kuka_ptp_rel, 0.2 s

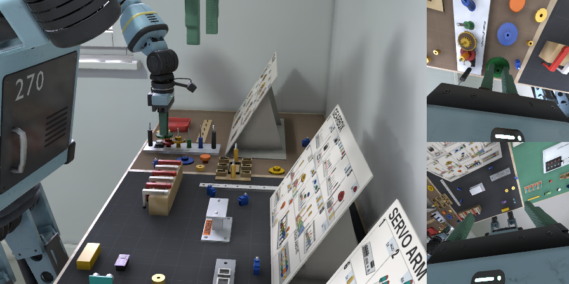R joints 115 14 -69 85 -78 115 -104, 430 -43 479, 0 0 -100, 0 -100 0, 110. L joints 46 110 -85 129 71 -44 36, 159 506 99, -1 0 -100, 14 -99 -1, 18. Torso joints 502. Base. Camera 650 -871 600, -22 91 -35, 97 24 0

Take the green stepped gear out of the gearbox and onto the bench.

R: PTP_REL {A1 -0.02, A2 0.15, A3 0.05, A4 0.19, A5 0.05, A6 0.00, A7 0.06}
L: PTP_REL {A1 -1.68, A2 -5.32, A3 -3.53, A4 -2.30, A5 -8.47, A6 2.54, A7 7.13}
L: GRIP(8.5)
